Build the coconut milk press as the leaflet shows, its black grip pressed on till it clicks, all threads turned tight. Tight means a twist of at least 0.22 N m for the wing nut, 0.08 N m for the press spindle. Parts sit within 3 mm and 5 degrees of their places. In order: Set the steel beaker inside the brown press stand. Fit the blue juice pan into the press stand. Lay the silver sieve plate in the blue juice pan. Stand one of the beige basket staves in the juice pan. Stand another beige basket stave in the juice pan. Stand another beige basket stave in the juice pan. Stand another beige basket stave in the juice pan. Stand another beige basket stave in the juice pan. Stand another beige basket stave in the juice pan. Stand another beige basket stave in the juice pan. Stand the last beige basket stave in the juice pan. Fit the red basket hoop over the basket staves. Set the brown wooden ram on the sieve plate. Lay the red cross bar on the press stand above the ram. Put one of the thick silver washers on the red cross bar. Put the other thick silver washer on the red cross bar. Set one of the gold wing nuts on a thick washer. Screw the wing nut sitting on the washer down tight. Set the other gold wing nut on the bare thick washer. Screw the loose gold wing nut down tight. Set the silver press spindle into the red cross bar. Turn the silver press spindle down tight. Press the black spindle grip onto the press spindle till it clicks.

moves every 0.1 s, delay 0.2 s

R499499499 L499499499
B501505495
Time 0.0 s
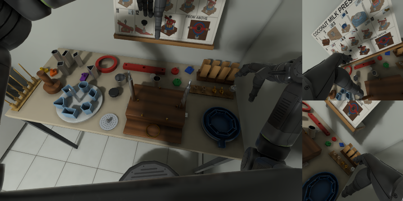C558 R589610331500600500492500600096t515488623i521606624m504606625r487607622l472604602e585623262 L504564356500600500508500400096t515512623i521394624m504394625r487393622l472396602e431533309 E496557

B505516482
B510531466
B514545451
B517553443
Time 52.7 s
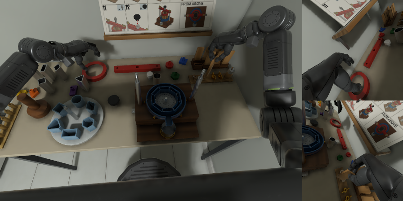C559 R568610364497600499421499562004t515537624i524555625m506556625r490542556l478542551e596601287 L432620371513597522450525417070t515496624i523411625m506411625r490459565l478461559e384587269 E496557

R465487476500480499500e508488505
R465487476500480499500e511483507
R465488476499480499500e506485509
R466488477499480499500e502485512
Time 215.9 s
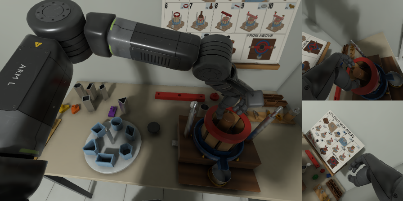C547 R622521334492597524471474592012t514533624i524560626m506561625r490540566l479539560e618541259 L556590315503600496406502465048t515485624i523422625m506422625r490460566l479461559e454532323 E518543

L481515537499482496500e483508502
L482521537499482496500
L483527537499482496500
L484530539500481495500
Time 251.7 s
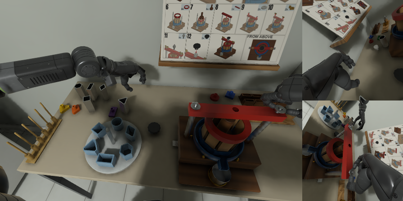C547 R587583310518595524419501558013t517527607i517565608m507545563r490543556l478542551e627583234 L483601361520597516423526441045t515483625i523423626m506424625r490459566l479461560e387554300 E518543

R500504499
hold
R500499499
hold
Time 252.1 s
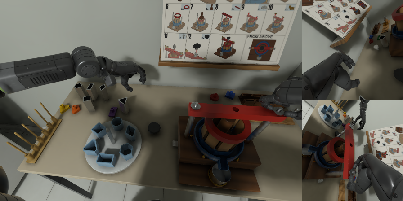C547 R587585310518595525419501558013t516526607i517564608m507545563r489543556l478542551e627584232 L483601361520597516423526441045t515483625i523423626m506424625r490459566l479461560e387554300 E518543

hold
hold
hold
hold
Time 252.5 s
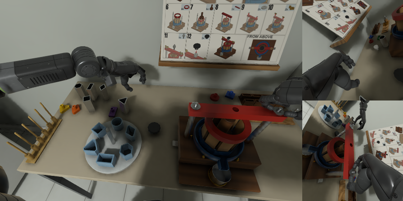C547 R587585310518595524419501558013t516526607i518564608m507545563r489543556l478542551e627584232 L483601361520597516423526441045t515483625i523423626m506424625r490459566l479461560e387554300 E518543

Ri501495498
Rt500501499i501498499
Rt500499500i500501500
hold
Rt499497500i499502500
Ri499503500
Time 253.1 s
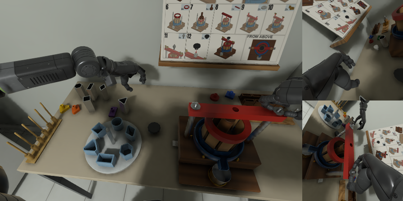C547 R587585310518595524419501558014t516526607i518565608m507545563r489543556l478542551e627584232 L483601361520597516423526441045t515483625i523423626m506424625r490459566l479461560e387554300 E518543

Rt499495500i499505500
Rt500498500
hold
hold
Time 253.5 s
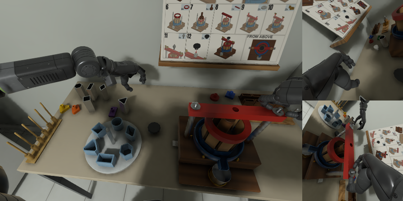C547 R587585310518595524419501558020t515522607i517569608m507545563r489543556l478542551e627584232 L483601361520597516423526441045t515483625i523423626m506424625r490459566l479461560e387554300 E518543

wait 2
R500490499
R500482499
R500478499i500501500m500499504r500499502l500499501
R500481499t501501500m500500506r500500504l501498505
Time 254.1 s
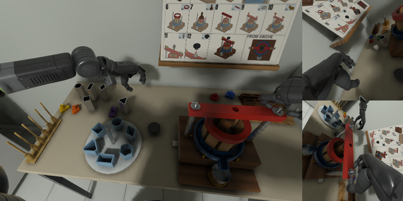C547 R587582310518595524419501558021t516522607i517570608m507545563r489543556l478542551e627584233 L483601361520597516423526441045t515483625i523423626m506424625r490459566l479461560e387554300 E518543

R500488499m500500506r500499504l500499503
Rm500500506r500498506l501498505
R500499499t501500499m500499505r500498505l500500503
Rm500499504
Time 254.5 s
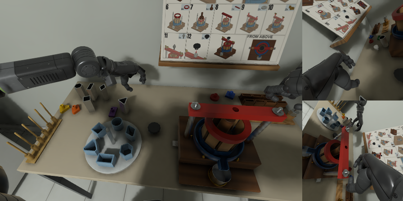C547 R587577310518595524419501558020t516523607i517571608m507545569r490542560l478541554e627580236 L483601361520597516423526441045t515483625i523423626m506424625r490459566l479461560e387554300 E518543

Rr500500502l501500502
Rt500500501i500501502
Rt501495509i499508510
Rt502483516i498521516
Rt500472516i499527513r500500501
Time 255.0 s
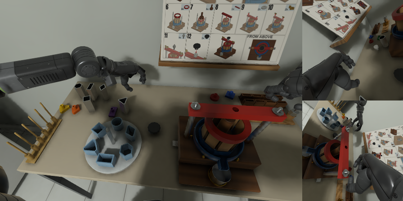C547 R587577310518595524419501558020t517522607i517572609m507543574r490540565l479540558e627580237 L483601361520597516423526441045t515483625i523423626m506424625r490459566l479461560e387554300 E518543

Rt499471508i500522506l500500501
Rt497482501i500512500
Rt497492498i500506499
Rt498497499
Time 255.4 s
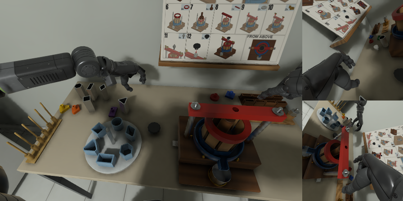C547 R587577310518595524419501558065t517492624i515602625m507543574r490540566l479540559e627580237 L483601361520597516423526441045t515483625i523423626m506424625r490459566l479461560e387554300 E518543

hold
hold
R505504503500501500500t500511502i500495502
R511511509500502500500t500517502i500489502
R519519515499503501500t500515501i500489501
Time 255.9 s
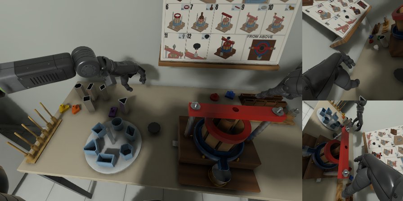C547 R587577310518595524419501558072t515488623i515606624m507543574r490540566l478540559e627580237 L483601361520597516423526441045t515483625i523423626m506424625r490459566l479461560e387554300 E518543

R525525521499505501500t500510500i500488500
R530532525499506501500t500509500i500489500
R534536527499506501500t500512500i500488500
R535539527499506502500t500512500i500488500
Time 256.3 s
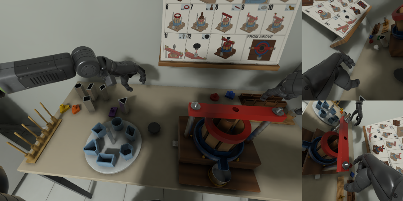C547 R595585317519596522422501562047t515505625i515591625m507543574r490540566l478540559e627583235 L483601361520597516423526441045t515483625i523423626m506424625r490459566l479461560e387554300 E518543

R536539527499506502500t500510500i500489500
R535540527499507501500t500508500i500489500
R535540526499507501500t500501499i500497499
R535541525499507501500t501507499i501492499m500500498r500500497l501500498
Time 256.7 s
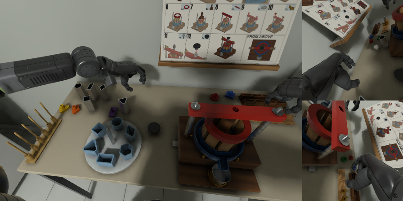C547 R609601328517597518427500569026t515519625i515576626m507543574r490540566l478540559e625587236 L483601361520597516423526441045t515483625i523423626m506424625r490459566l479461560e387554300 E518543

R535541525499506501500t500502500i500498500m500500501r501500500l501500500
R534540524500506501500t500502500i500497500m499500500
R533540523500507501500i500501500m500500502r500500502
R529536520500507500500
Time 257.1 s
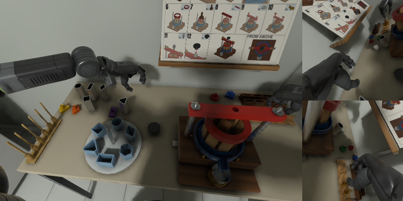C547 R622617338517598515433500575018t515524624i516570625m507543573r490540565l479539559e621590241 L483601361520597516423526441045t515483625i523423626m506424625r490459566l479461560e387554300 E518543

R523530517500506500500
R517521512501504500500i499500500
R512513508501503500500
R506505503
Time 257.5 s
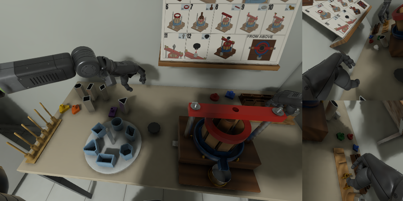C547 R633632345516598512440500580019t515523624i516570625m507543575r490540566l479540559e616591249 L483601361520597516423526441045t515483625i523423626m506424625r490459566l479461560e387554299 E518543

hold
R500499499
hold
hold
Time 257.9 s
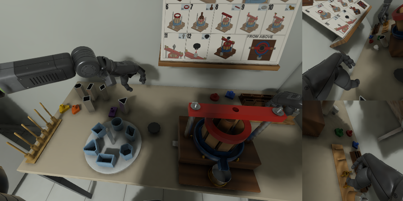C547 R635634347517598513442500581019t515523624i515571625m507543575r490540566l479540559e614590252 L483601361520597516423526441045t515483625i523423626m506424625r490459566l479461560e387554299 E518543

R499506499
R499513499500501500500
R499517499
R500513499
R500508499
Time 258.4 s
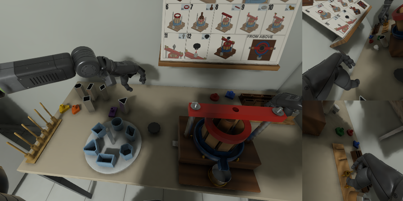C547 R635637347517598512442500581019t515523624i515571625m507543575r490540566l479540559e614591252 L483601361520597516424526441045t515483625i523423626m506424625r490459566l479461560e387554299 E518543

hold
hold
Rt500502500i500499500
Rt500508500i500493500
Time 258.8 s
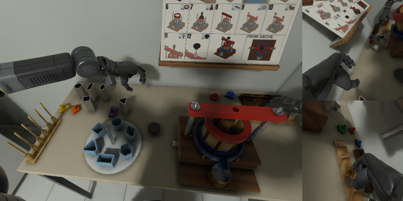C547 R636641347517598512442500582019t515523624i515571625m507543575r490540566l479540559e613593253 L483601361520597516423526441045t515483625i523423626m506424625r490459566l479461560e387554300 E518543

Rt500512500i501490500
Ri501489500
Rt500503499i500497499m500500499r500500499
Rt501506498i501495498m500500497r500500497l500500498
Rt501510497i501491497
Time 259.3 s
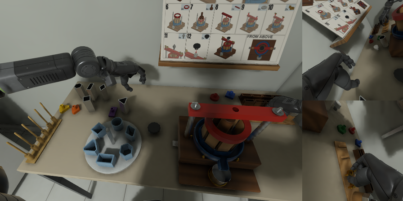C547 R636641347517598512442500582008t515531625i515563626m507543575r490540566l479540559e613592253 L483601361520597516423526441045t515483625i523423626m506424625r490459566l479461560e387554300 E518543

Rm500500497r500500497l500500497
Rt501511497i501491497m500500497r500500497
Ri502490497m500500497r500500497l501501498
Rm500500497r500500497l501501498
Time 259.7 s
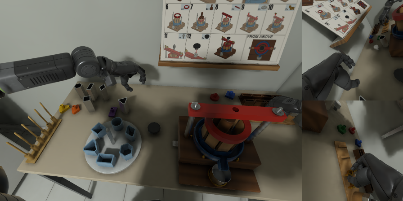C547 R636641347517598512442500582007t515531624i515562625m507544571r490540563l479540557e613592253 L483601361520597516423526441045t515483625i523423626m506424625r490459566l479461560e387554300 E518543

Rm500500497r500500497l500501498
R500494499
R499486499m500500497r500501497l500500498
R497474498
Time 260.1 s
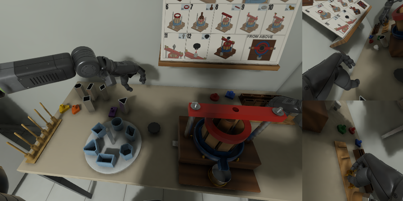C547 R636641347517598512442500582006t515532624i516562625m507544568r490540560l479541554e613592253 L483601361520597516423526441045t515483625i523423626m506424625r490459566l479461560e387554300 E518543

R492465497500499500500t502511497m500500497l500501498
R483458494500498500500
R473455490500496500500m500501498r499501499
R463455487500495500500
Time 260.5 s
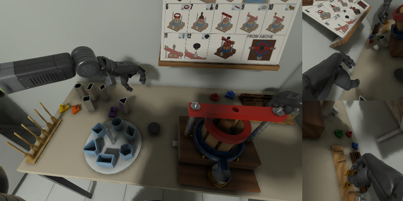C547 R634631346517598512442500581006t515532624i516562625m507544564r490541557l478541552e615591251 L483601361520597516423526441045t515483625i523423626m506424625r490459566l479461560e387554299 E518543

R458459486499495500500
R455462486499495501500r500501499l500500499
R453464486499495501500e504495497
R452465487500496501500
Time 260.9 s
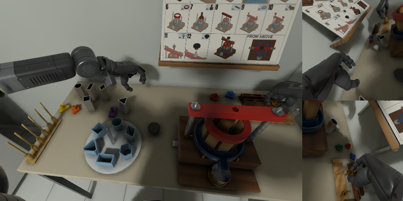C547 R619614342517598513437500578007t515532624i516562625m507545563r490542557l478542552e618590247 L483601361520597516423526441045t515483625i523423626m506424625r490459566l479461560e387554300 E518543

R451465487500496500500
R450466487499496500500
R451467487499495501500
R450468487500495501500
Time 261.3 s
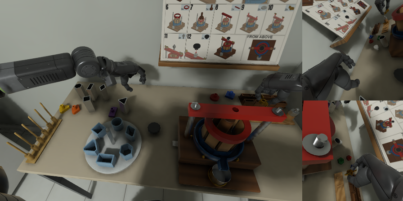C547 R600601337516598514433501574007t515532624i516562625m507545563r490543556l478542551e619589246 L483602361520597516423526441045t515483625i523423626m506424625r490459566l479461560e387554300 E518543

R449469486500496501500
R449469485500496500500
R449470485500496500500
R449471484500496500500
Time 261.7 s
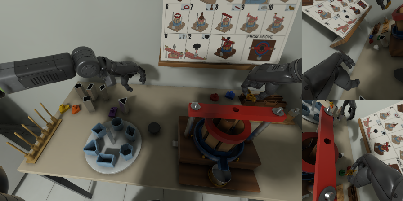C547 R580589332515598515428500570007t515532624i516562625m507545563r490543556l478542551e617586252 L483602361520597516423526441045t515483625i523423626m506424625r490459566l479461560e387554300 E518543

R448472483500496501500
R448474482500495501500
R448477482500495501500
R448480481500496500500e483482524
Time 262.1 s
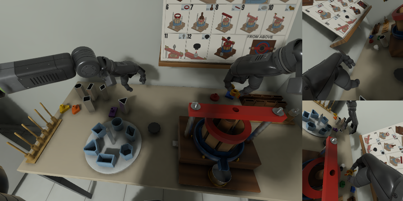C547 R560578326514598516425500566007t515532624i516562625m507545563r490543556l478542551e612582261 L483602361520597516423526441045t515483625i523423626m506424625r490459566l479461560e387554300 E518543

R450486481500496500500e486479521
R456493482500496500500e486485517
R465500485e485495514
R476505490500498501500
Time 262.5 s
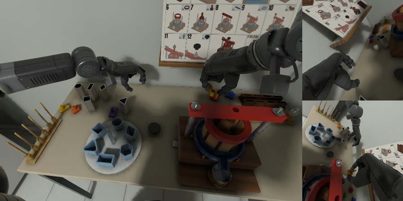C547 R540571319513598517421500561007t515532624i516562625m507545563r490543556l478542551e606575271 L483602361521597516424526441045t515483625i523423626m506424625r490459566l479461560e387554300 E518543

R488511494
R496511497
hold
hold
